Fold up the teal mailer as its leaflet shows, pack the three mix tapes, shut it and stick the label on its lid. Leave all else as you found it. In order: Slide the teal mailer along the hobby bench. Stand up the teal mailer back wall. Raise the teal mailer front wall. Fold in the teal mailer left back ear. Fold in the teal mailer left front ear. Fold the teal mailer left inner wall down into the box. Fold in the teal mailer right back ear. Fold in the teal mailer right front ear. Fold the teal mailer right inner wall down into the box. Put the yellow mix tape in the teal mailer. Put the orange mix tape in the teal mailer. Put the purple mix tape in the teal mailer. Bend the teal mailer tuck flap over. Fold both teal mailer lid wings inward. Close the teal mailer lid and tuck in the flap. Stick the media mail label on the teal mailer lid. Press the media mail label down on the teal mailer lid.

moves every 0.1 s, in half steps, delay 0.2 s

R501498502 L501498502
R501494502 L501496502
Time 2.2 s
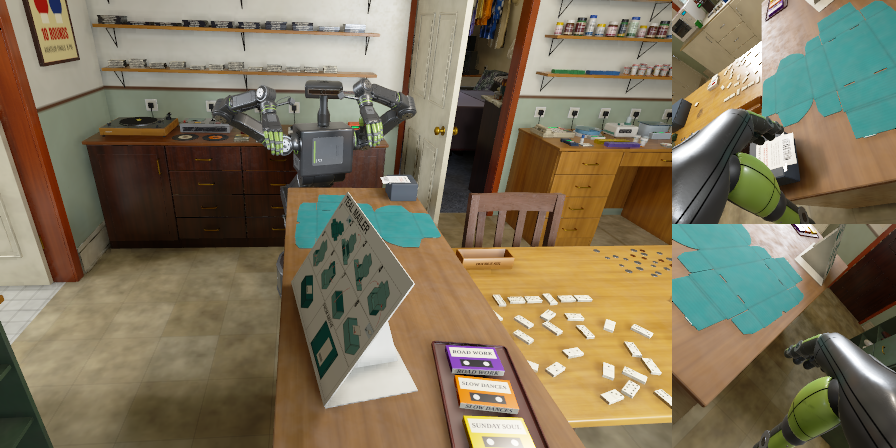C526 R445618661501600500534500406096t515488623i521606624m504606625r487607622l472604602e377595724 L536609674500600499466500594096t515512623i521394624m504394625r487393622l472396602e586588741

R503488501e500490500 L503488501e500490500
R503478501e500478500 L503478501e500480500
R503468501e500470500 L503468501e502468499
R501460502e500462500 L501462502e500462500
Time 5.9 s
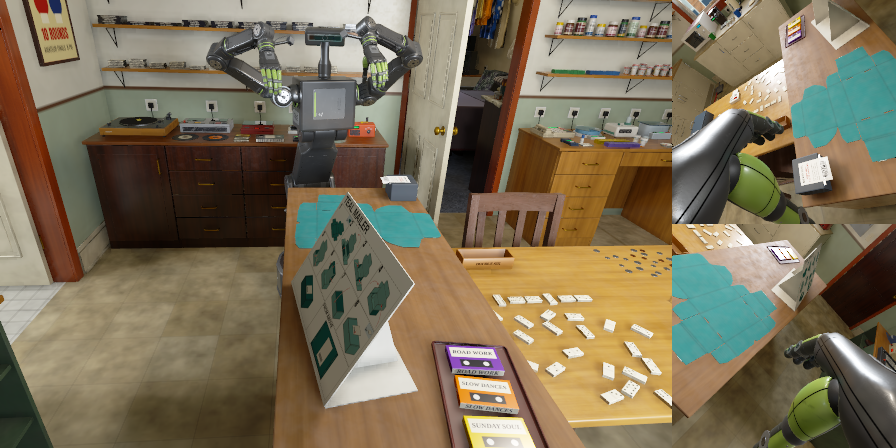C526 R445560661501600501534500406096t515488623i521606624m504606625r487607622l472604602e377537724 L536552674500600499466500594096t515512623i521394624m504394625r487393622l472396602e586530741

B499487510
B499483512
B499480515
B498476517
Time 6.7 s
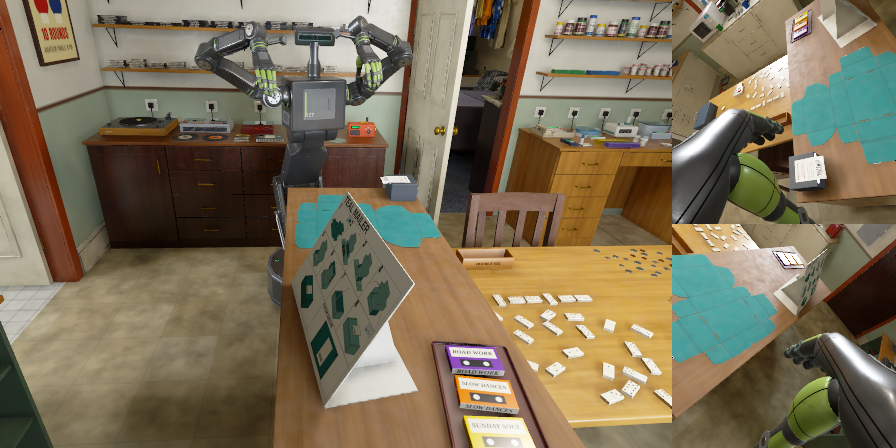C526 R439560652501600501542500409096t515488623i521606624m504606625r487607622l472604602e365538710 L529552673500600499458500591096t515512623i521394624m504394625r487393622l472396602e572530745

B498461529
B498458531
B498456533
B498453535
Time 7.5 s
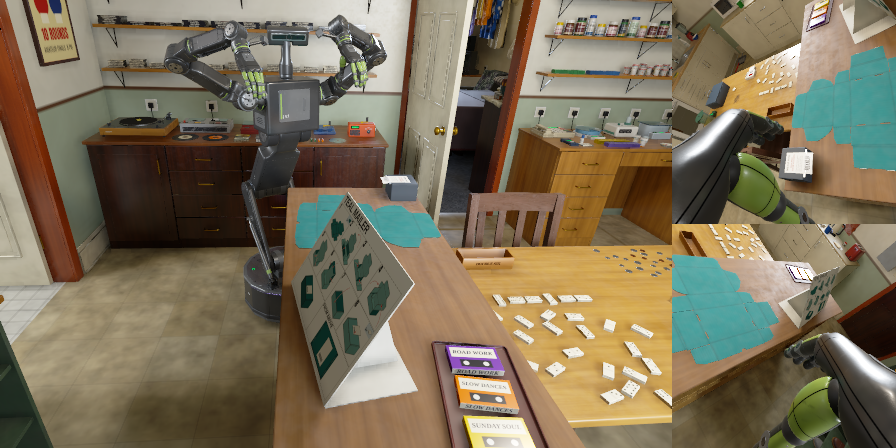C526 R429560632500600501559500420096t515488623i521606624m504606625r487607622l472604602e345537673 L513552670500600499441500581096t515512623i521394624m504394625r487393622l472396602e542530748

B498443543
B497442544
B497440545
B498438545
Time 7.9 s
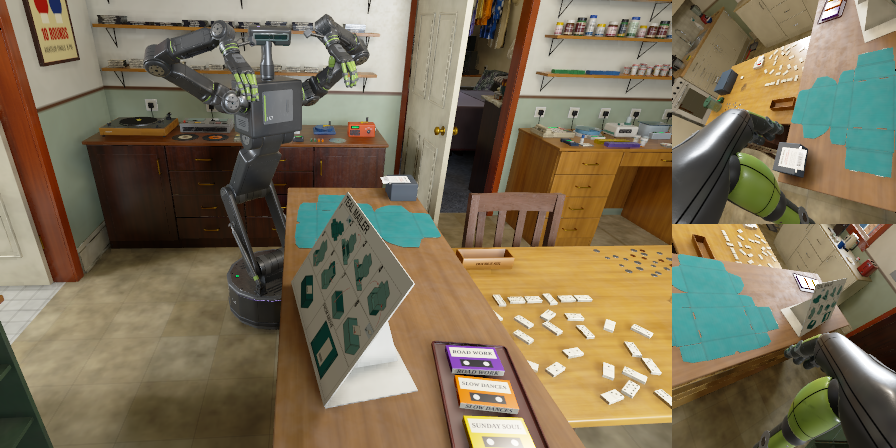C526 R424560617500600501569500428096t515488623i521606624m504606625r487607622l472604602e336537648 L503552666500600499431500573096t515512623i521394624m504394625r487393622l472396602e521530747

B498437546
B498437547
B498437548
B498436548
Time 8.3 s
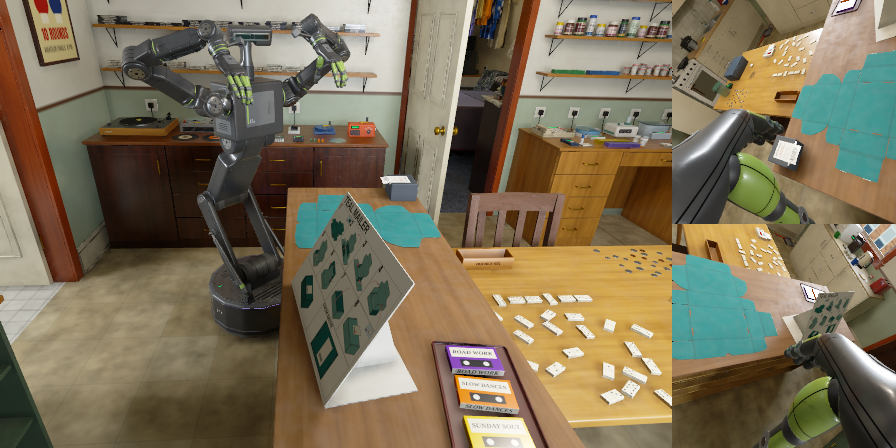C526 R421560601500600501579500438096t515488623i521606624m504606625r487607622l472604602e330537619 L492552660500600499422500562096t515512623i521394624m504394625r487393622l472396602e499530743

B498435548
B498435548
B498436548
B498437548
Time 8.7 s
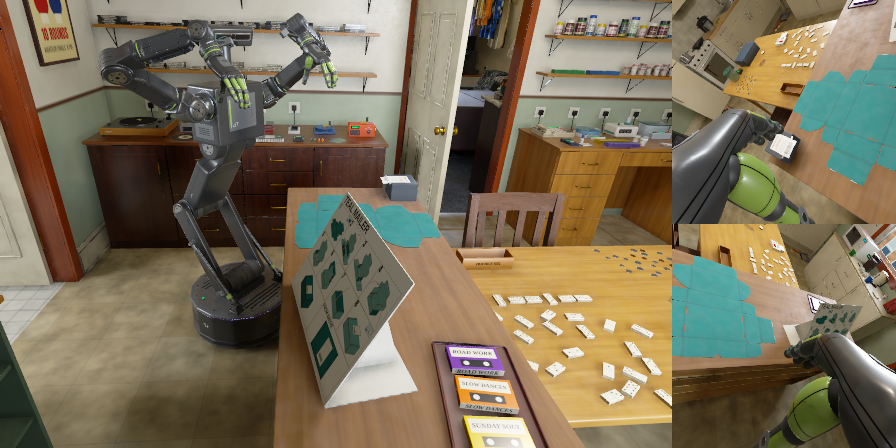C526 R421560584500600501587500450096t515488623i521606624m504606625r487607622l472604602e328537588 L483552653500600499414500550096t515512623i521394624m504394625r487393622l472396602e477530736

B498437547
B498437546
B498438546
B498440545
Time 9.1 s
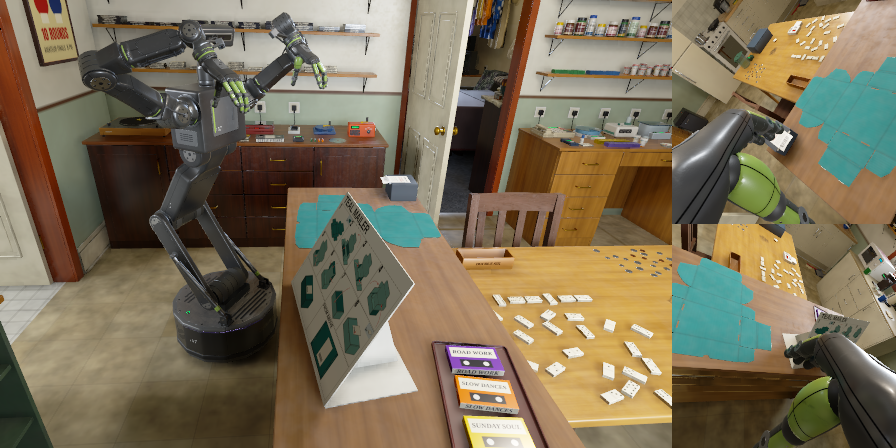C526 R423560567500600501593500463096t515488623i521606624m504606625r487607622l472604602e331537558 L474552644500600499407500537096t515512623i521394624m504394625r487393622l472396602e457530726

B498441544
B498443543
B498444542
B497446540
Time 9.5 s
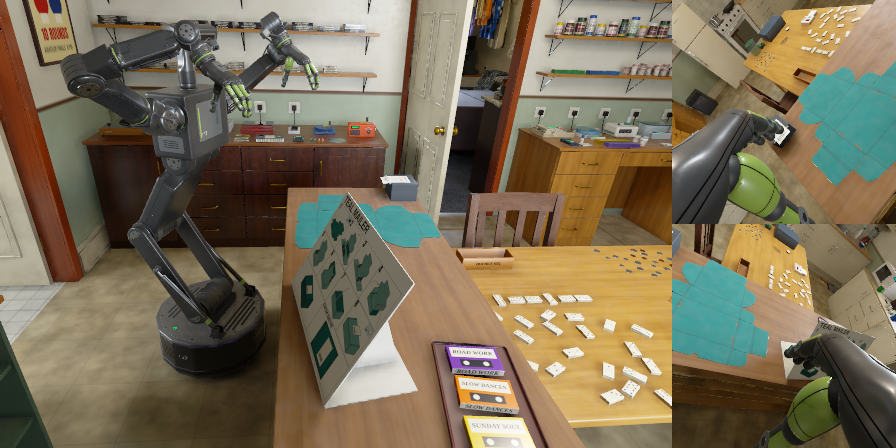C526 R427560552500600501597500476096t515488623i521606624m504606625r487607622l472604602e337537531 L468552635500600500403500525096t515512623i521394624m504394625r487393622l472396602e440530714

B497448538
B498451537
B498453535
B498455533
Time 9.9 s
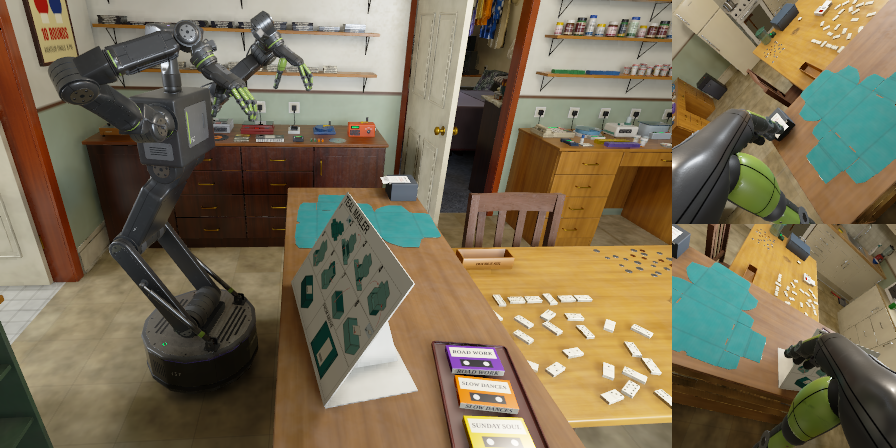C526 R432560539500600501599500488096t515488623i521606624m504606625r487607622l472604602e345537508 L463552626500600500401500513096t515512623i521394624m504394625r487393622l472396602e426530702

B498458531
B498461530
B498464528
B498467525
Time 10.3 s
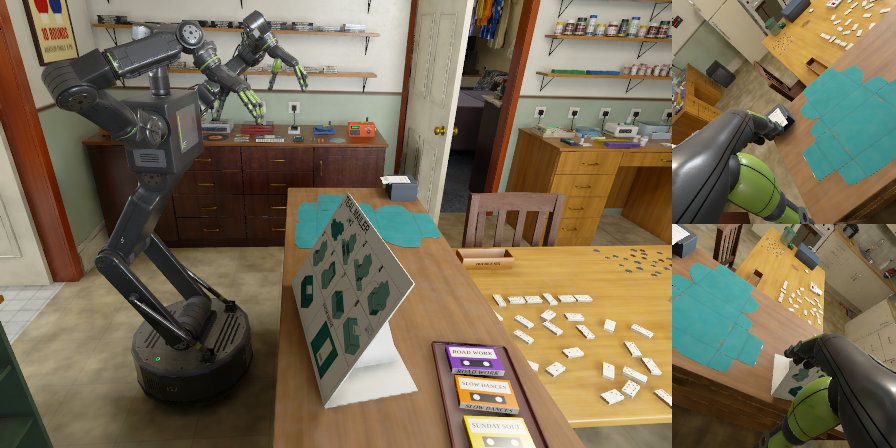C526 R438560529500600501600500497096t515488623i521606624m504606625r487607622l472604602e354537489 L460552619500600500400500503096t515512623i521394624m504394625r487393622l472396602e416530690

B498470522
B499473520
B499476518
B499479515
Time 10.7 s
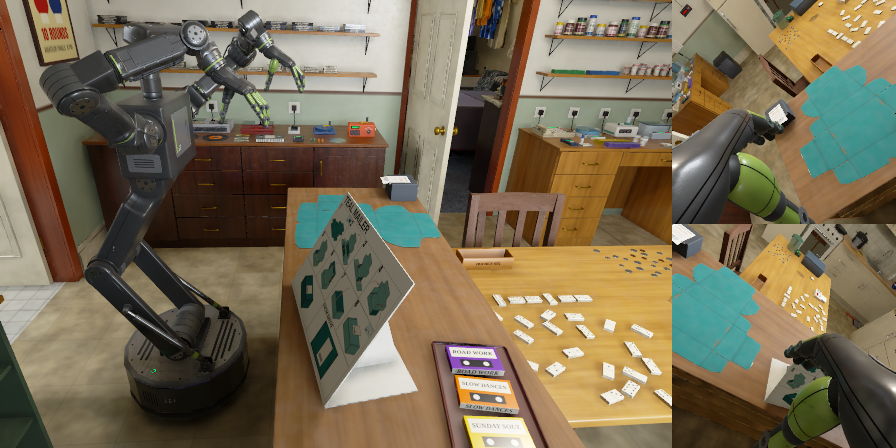C526 R442560522500600501600500504096t515488623i521606624m504606625r487607622l472604602e361537477 L458552613500600500400500496096t515512623i521394624m504394625r487393622l472396602e409530682

B499483513
B499487510
B499490507
B499493505
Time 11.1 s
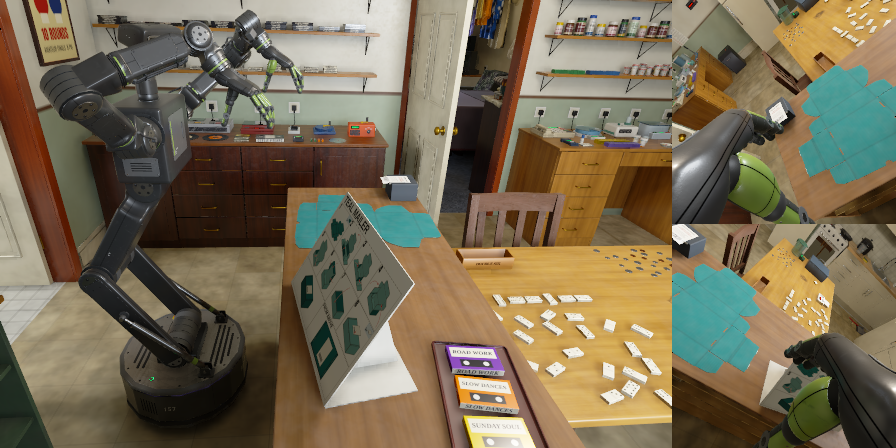C526 R446560518500600501600500508096t515488623i521606624m504606625r487607622l472604602e366537470 L457552610500600500400500492096t515512623i521394624m504394625r487393622l472396602e405530676

hold
hold
hold
hold
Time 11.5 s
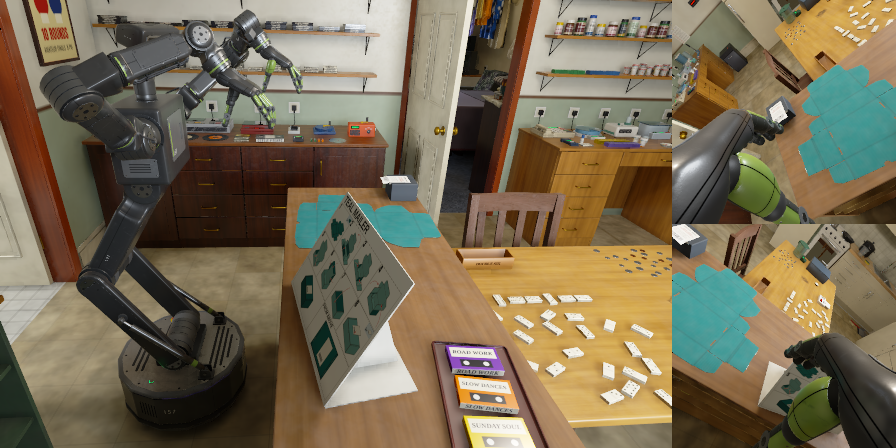C526 R446560518500600501600500509096t515488623i521606624m504606625r487607622l472604602e367537468 L457552609500600500400500491096t515512623i521394624m504394625r487393622l472396602e404530675

L497500499
L495502491494500501500
L494508482488500503500
L495512475481500507500
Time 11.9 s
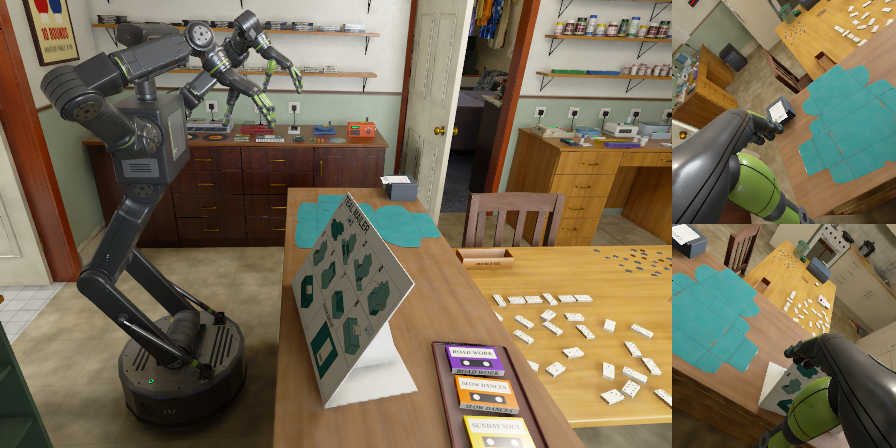C526 R446560518500600501600500509096t515488623i521606624m504606625r487607622l472604602e367537468 L457552609500600499400500491096t515512623i521394624m504394625r487393622l472396602e405530675

L492516467473500509500e508512505
L489518458464498514500e507514508
L483520447457496518500e512520509
L478518439450494522500e517526509
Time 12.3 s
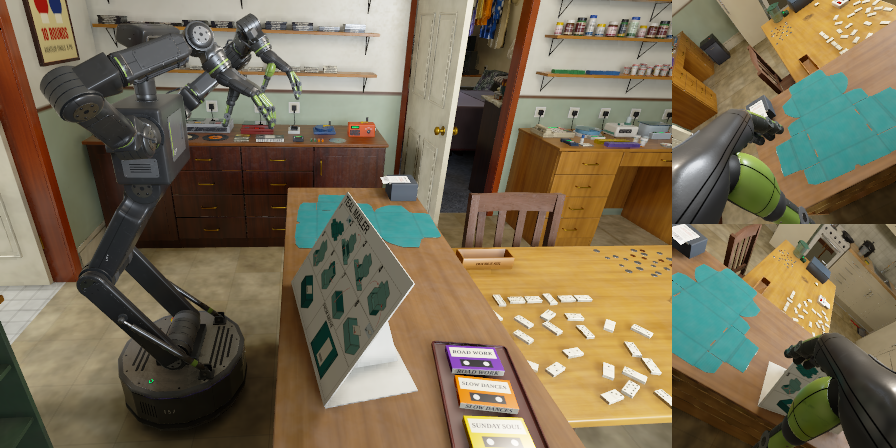C526 R446560518500600501600500509096t515488623i521606624m504606625r487607622l472604602e367537468 L455556600493597479401491492096t515512623i521394624m504394625r487393622l472396602e407533676

L473512435445492528500e516530511
L469506432440490536500e519534512
L466496430435486543500e519538512
L465484432431482552500e519542512
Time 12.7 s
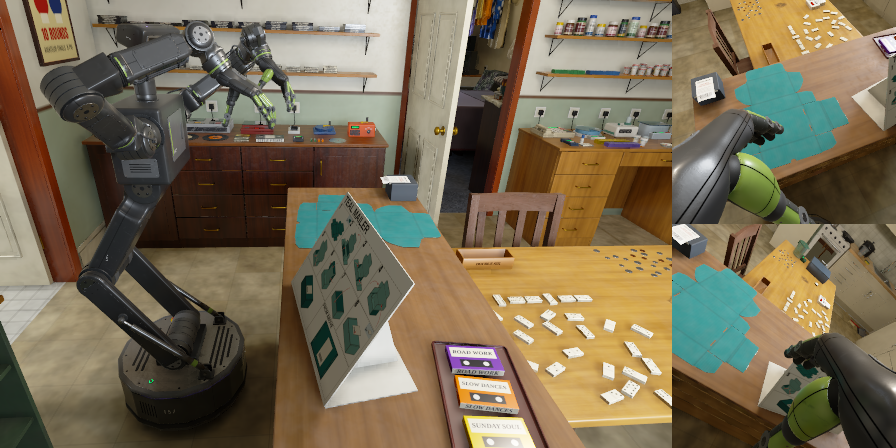C526 R446560518500600501600500509096t515488623i521606624m504606625r487607622l472604602e367537468 L449558584476578442406467495096t515512623i521394624m504394625r487393622l472396602e410539678

L468470438427478561500e518546515
L472456445428476570500e516546516
L481446456426476579500e515548514
L494438471426476588500e515552514
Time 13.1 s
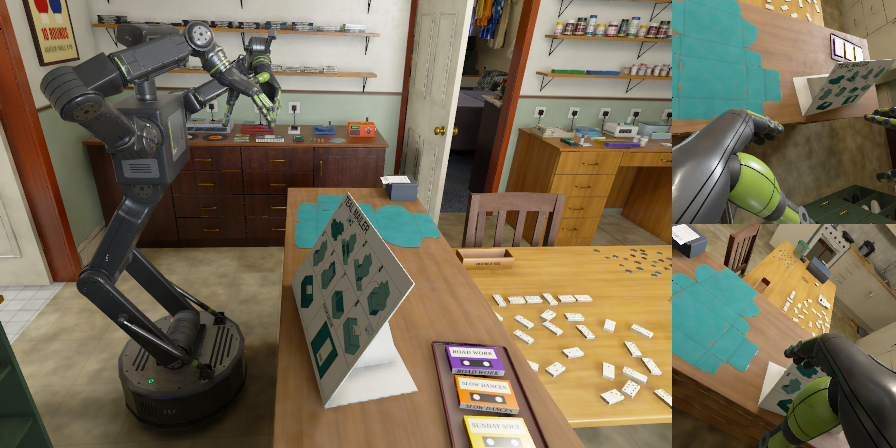C526 R446560518500600501600500509096t515488623i521606624m504606625r487607622l472604602e367537468 L442551569464524410430429509096t515512623i521394624m504394625r487393622l472396602e414548681

L511432487427474596500
L525434504426474604500
L543442521428478610500
L559456537428480614500
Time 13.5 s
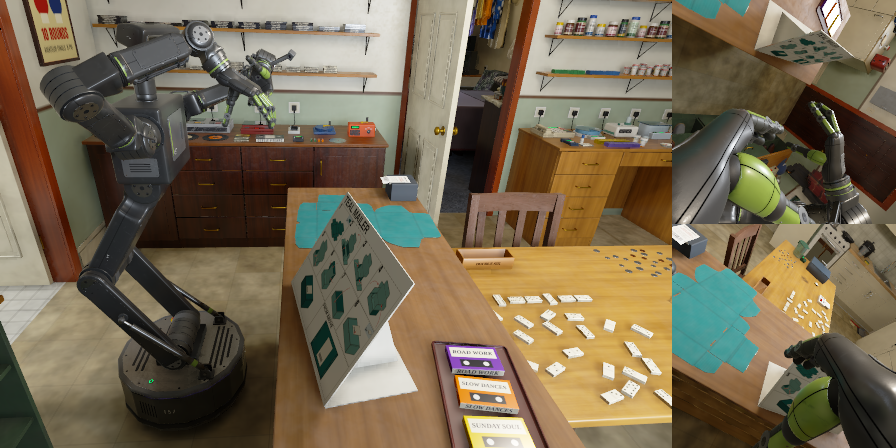C526 R446560518500600501600500509096t515488623i521606624m504606625r487607622l472604602e367537468 L445534565491454411485413546096t515512623i521394624m504394625r487393622l472396602e416559684

L574474551427482620500
L585498561427484624500
L590524570425486625500
L590548574424486624500
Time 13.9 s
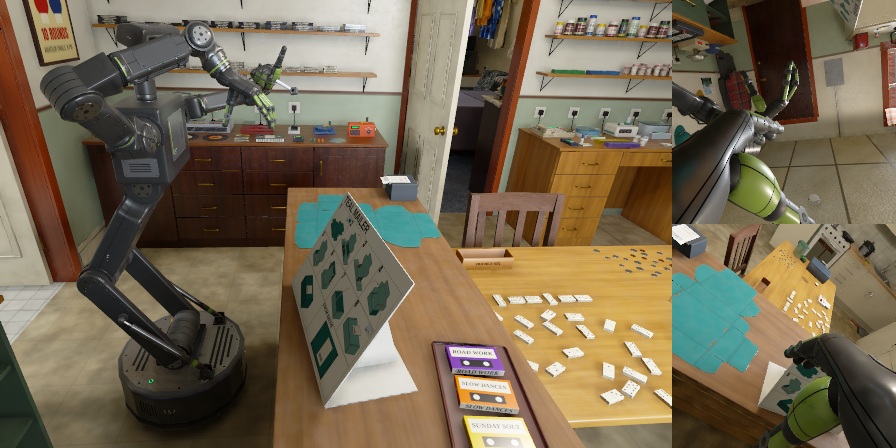C526 R446560518500600501600500509096t515488623i521606624m504606625r487607622l472604602e367537468 L464528576556437446538462584096t515512623i521394624m504394625r487393622l472396602e417572688

L584570576426484615500e495560508
L577584575430478606500e494552506
L567592574435472594500e496552500
L558598570444466582500e499552494
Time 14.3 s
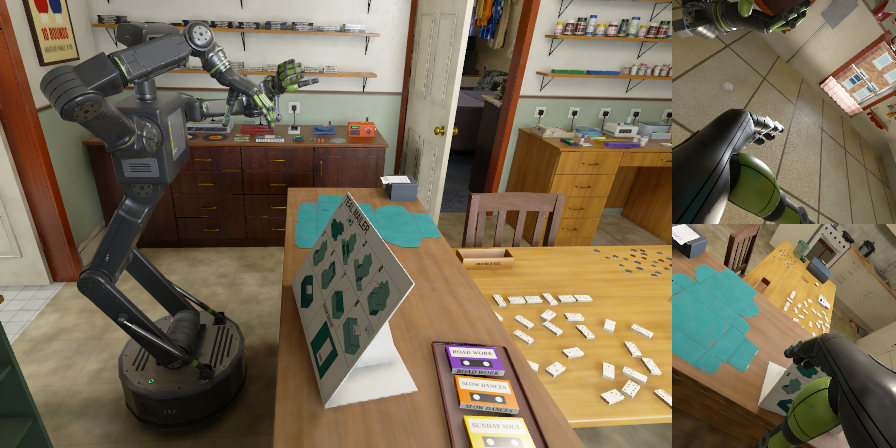C526 R446560518500600501600500509096t515488623i521606624m504606625r487607622l472604602e367537468 L485544593597488479524543587096t515512623i521394624m504394625r487393622l472396602e416584690

L548596569453462570500e499546491
L537602566460460563500e500544488
L523602563467460559500e501540486
L509604559472462556500e500540484
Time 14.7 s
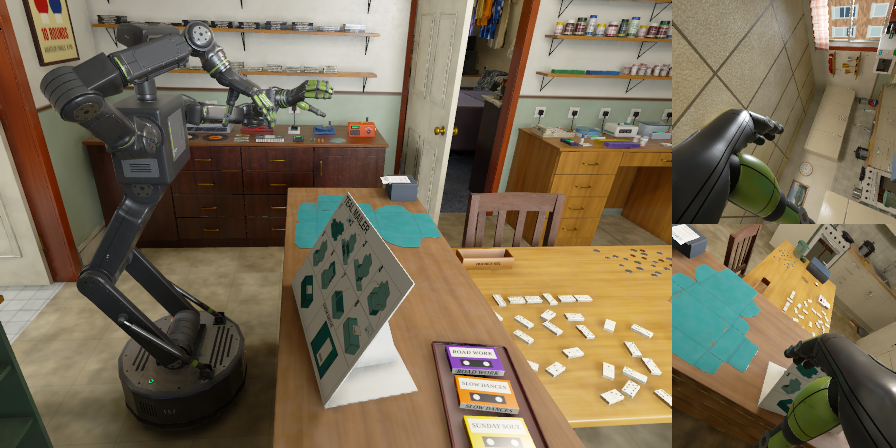C526 R446560518500600501600500509096t515488623i521606624m504606625r487607622l472604602e367538468 L496568608592539499470571563096t515512623i521394624m504394625r487393622l472396602e415595689

L498602555476462554500e498540485
L488600551481464551500e498536485
L479594547486466548500e498534485
L472586542489468544500e498532485
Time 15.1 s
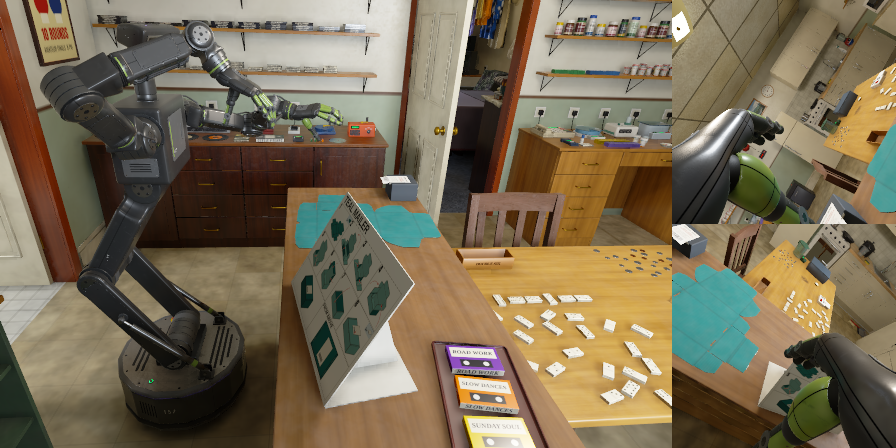C526 R446560518500600501600500509096t515488623i521606624m504606625r487607622l472604602e367537468 L497590619571570510432562539096t515512623i521394624m504394625r487393622l472396602e415601687

L466576536489470541500e498528485
L463568531493474539500e498524485
L462560527495478535500e497522488
L465554523497480530500e497520490
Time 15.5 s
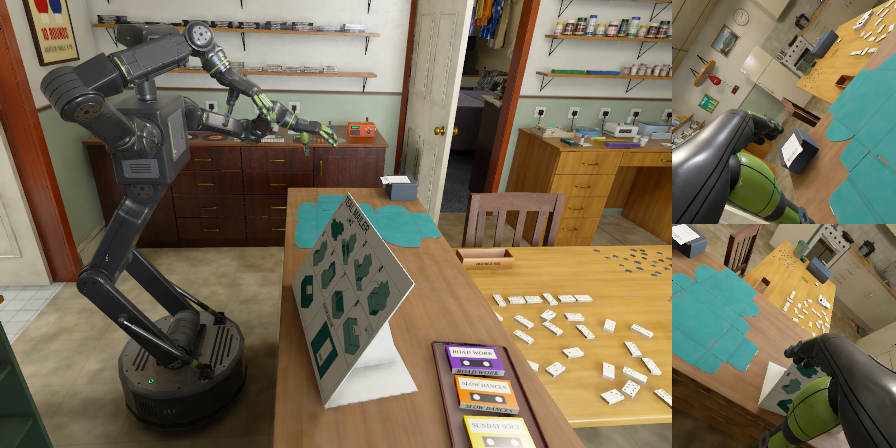C526 R446560518500600501600500509096t515488623i521606624m504606625r487607622l472604602e367538468 L489611628537591516408535515096t515512623i521394624m504394625r487393622l472396602e413610683

L466544520496482525500e497518490
L468534517497486523500e497514490
L475526512500490519500e499510491
L480518509501492513500
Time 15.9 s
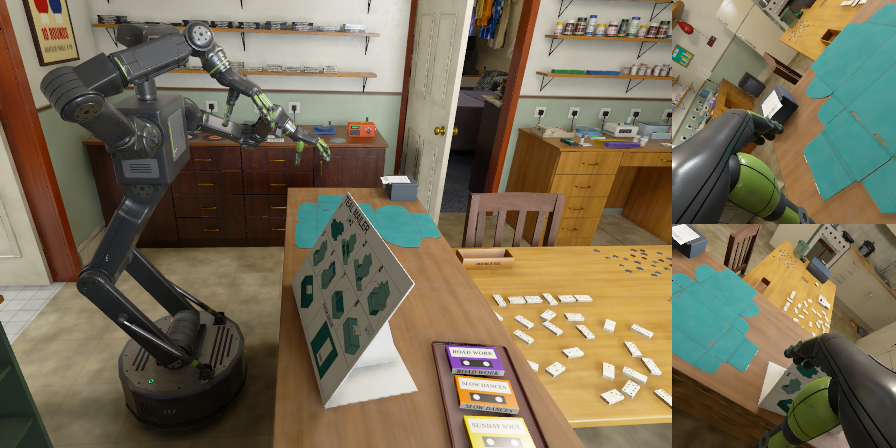C526 R446560518500600501600500509096t515488623i521606624m504606625r487607622l472604602e367537468 L481622632516597517401516501096t515512623i521394624m504394625r487393622l472396602e412614682

L485512506501494509500
L491504505
hold
hold
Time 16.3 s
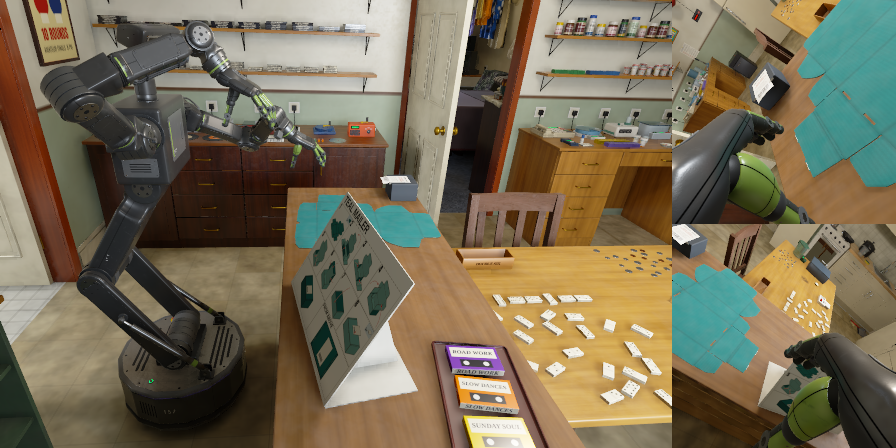C526 R446560518500600501600500509096t515488623i521606624m504606625r487607622l472604602e367538468 L478625633508598518400509497096t515512623i521394624m504394625r487393622l472396602e412615681

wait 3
L497496502
L495496503
hold
hold
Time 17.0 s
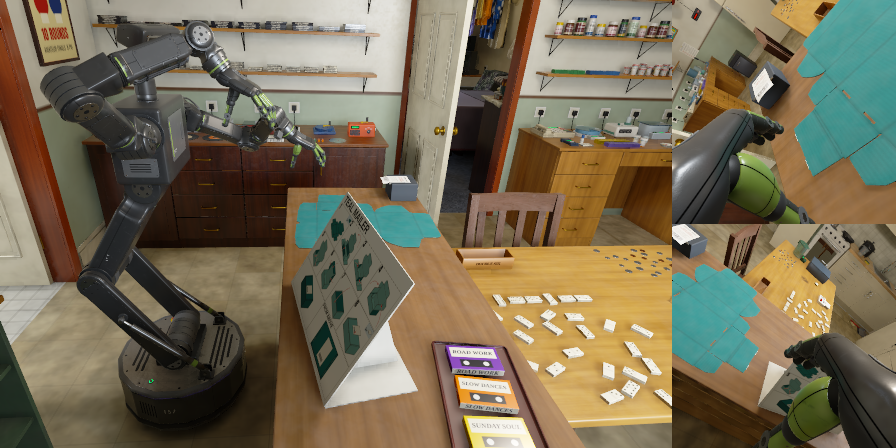C526 R446560518500600501600500509096t515488623i521606624m504606625r487607622l472604602e367538468 L478625634508598518400509497096t515512623i521394624m504394625r487393622l472396602e412615681

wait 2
R498498504503500501500
R498498508509502499500
R495500512516506500500
R496500516522508501500e494508494
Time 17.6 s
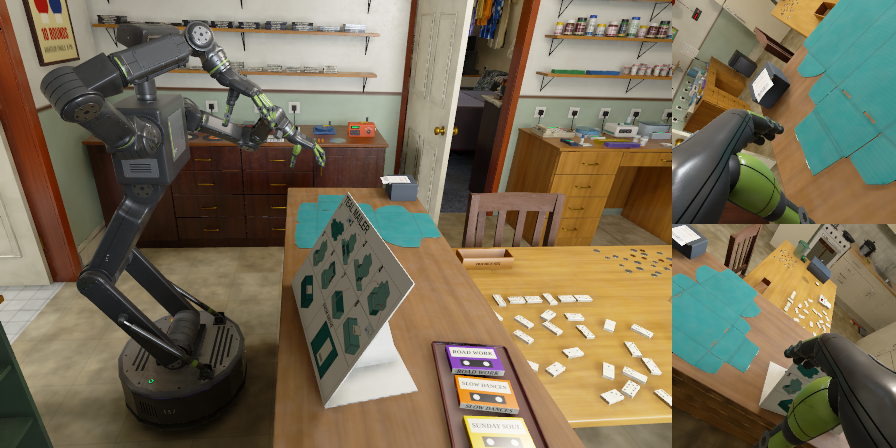C526 R446560518500600504600500509096t515488623i521606624m504606625r487607622l472604602e367538468 L478625634508598518400509497096t515512623i521394624m504394625r487393622l472396602e412615681

R496498521529510502500e490508494
R496498528536512502500e488514491
R496496533544514504500e490520487
R497490534552518506500e489524486 L498496501
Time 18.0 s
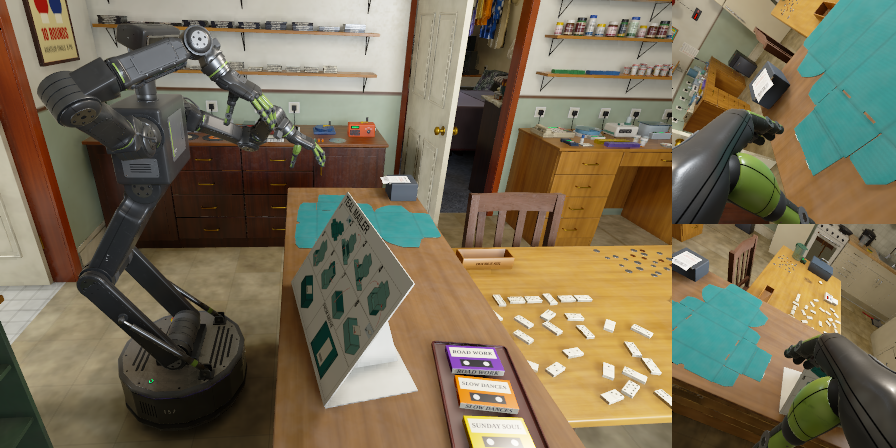C526 R446560522500598521600500502096t515488623i521606624m504606625r487607622l472604602e366540467 L478625634508598518400509497096t515512623i521394624m504394625r487393622l472396602e412615681

R496484537560520507500e488528484
R496480540566520510500e491532484
R496472540572520516500e493536483
R497464539579522523500e495538484
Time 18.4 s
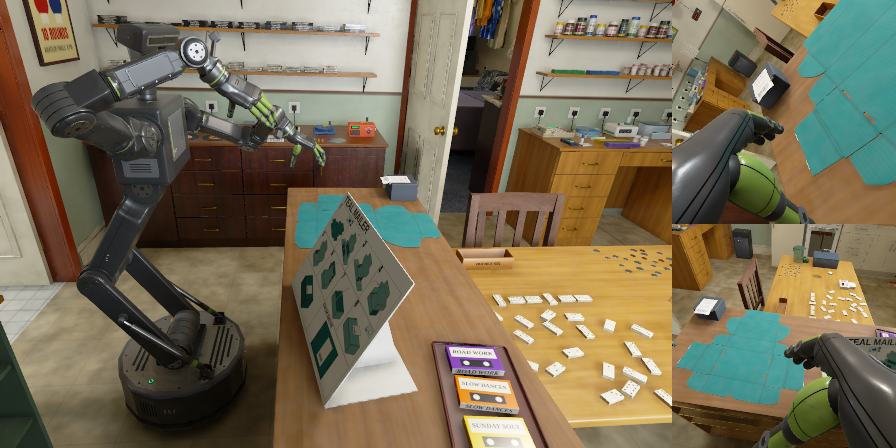C526 R446557532501577564599508488096t515488623i521606624m504606625r487607622l472604602e363547463 L478625634508598518400509497096t515512623i521394624m504394625r487393622l472396602e412615681

R500454535585522526500e497542483
R501448530591520532500e500544484
R503444521597518538500e503548485
R507440512601516545500e506550487
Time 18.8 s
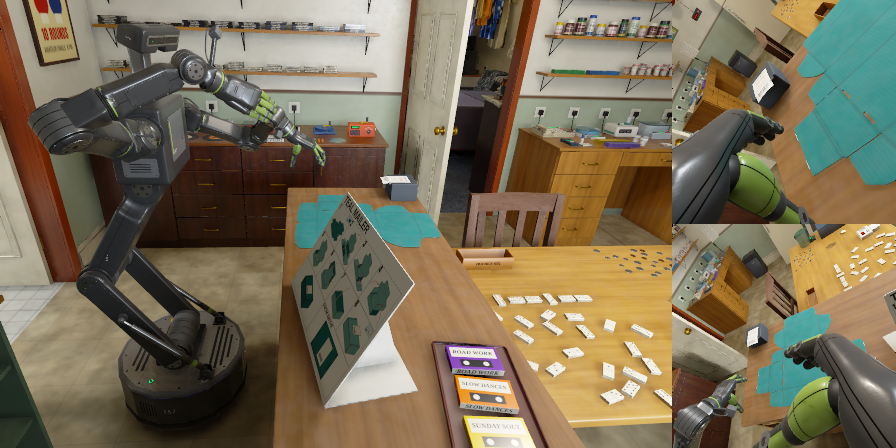C526 R446546541504525597592536487096t515488623i521606624m504606625r487607622l472604602e362556459 L478625634508598518400509497096t515512623i521394624m504394625r487393622l472396602e412615681

R511440503603510553500e512550488
R515444494604506559500e517552490
R521452485608502564500
R528464481609496571500
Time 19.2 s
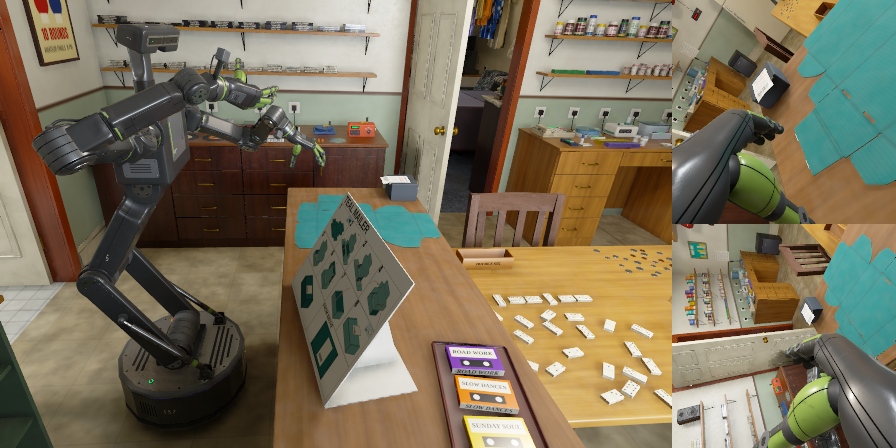C526 R450530540518454587572566521096t515488623i521606624m504606625r487607622l472604602e364566457 L478625634508598518400509497096t515512623i521394624m504394625r487393622l472396602e412615681

R534480480609490575500
R540496481607486579500
R544514488606480581500
R546534499603478583500
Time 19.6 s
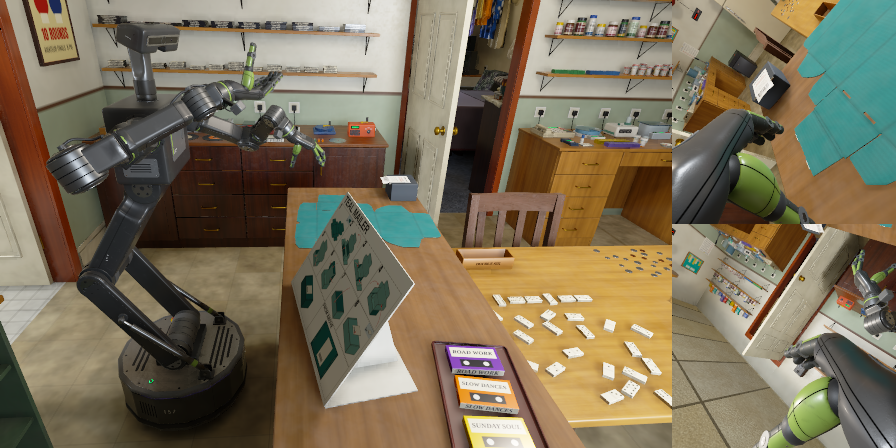C526 R459525533552421533532554578096t515488623i521606624m504606625r487607622l472604602e370576456 L478625634508598518400509497096t515512623i521394624m504394625r487393622l472396602e412615681

R549552508596480585500e549536508
R550570514592482585500e544518511 Le499498503
R548584518588488583500e545516513
R539596523583492581500e543518514
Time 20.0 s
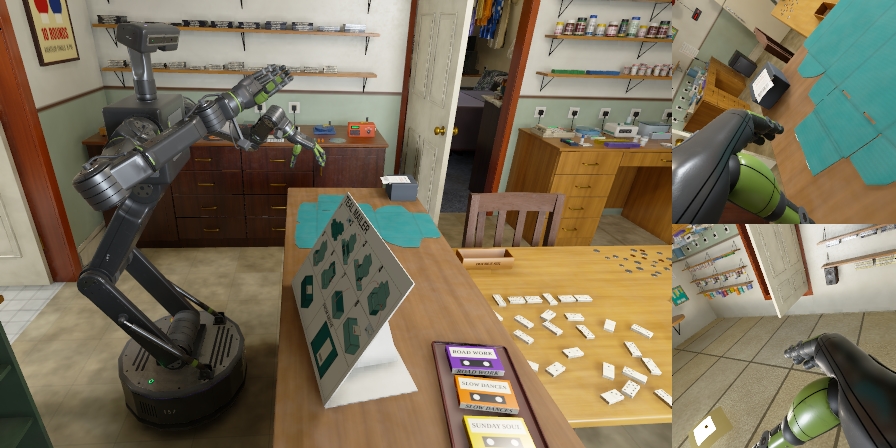C526 R472538532591458495502493600096t515488623i521606624m504606625r487607622l472604602e380583458 L478625634508598518400509497096t515512623i521394624m504394625r487393622l472396602e412615681

R531602528578494582500e541516515
R520604534577498580500e543512519
R513604539573506577500e546510519
R512596540564514574500e559512530
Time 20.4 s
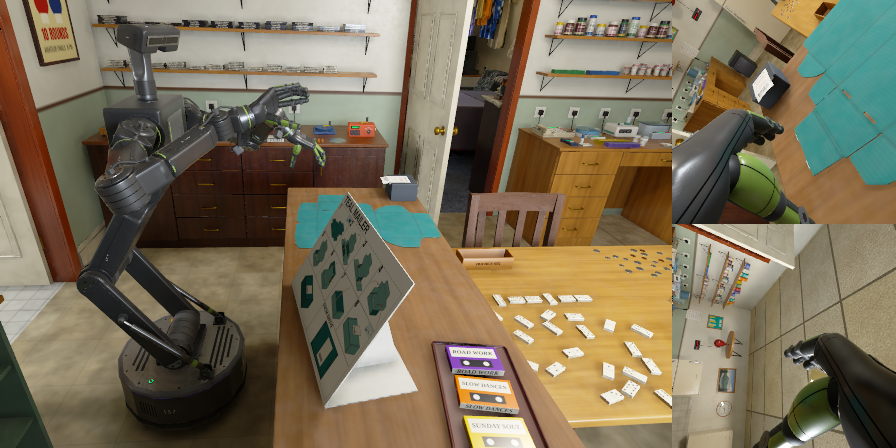C526 R480562538597522493519441579096t515488623i521606624m504606625r487607622l472604602e389587461 L478625634508598518400509497096t515512623i521394624m504394625r487393622l472396602e412615681

R512584540551520567500e567508535
R506574541538522561500e567502539
R496564540528522555500e564498541
R486560539519522552500e561490545
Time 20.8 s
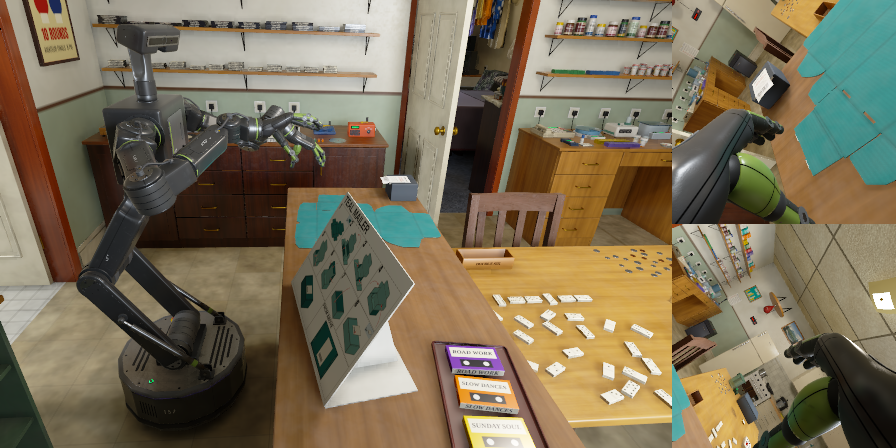C526 R482582545577564499556434550096t515488623i521606624m504606625r487607622l472604602e399589465 L478625634508598518400509497096t515512623i521394624m504394625r487393622l472396602e412615681

R478556534512524548500e557486545
R473546530507524543500e551486544 Le500504496
R471542526503522537500e545484541
R468536521499522533500e541486538
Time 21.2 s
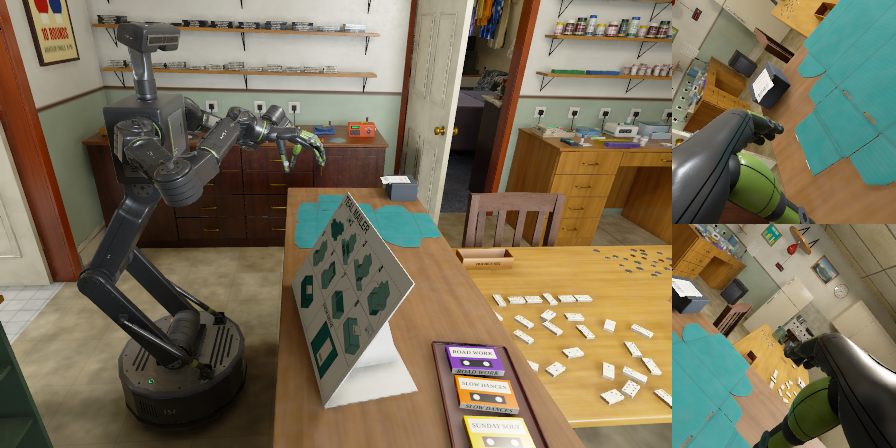C526 R477597554544590499586458527096t515488623i521606624m504606625r487607622l472604602e414586476 L478624634508598518400509497096t515512623i521394624m504394625r487393622l472396602e412615681

R468526517496520528500e536484537
R468522512494518525500e530482536
R472516507493516520500e524480530
R475514505491514517500
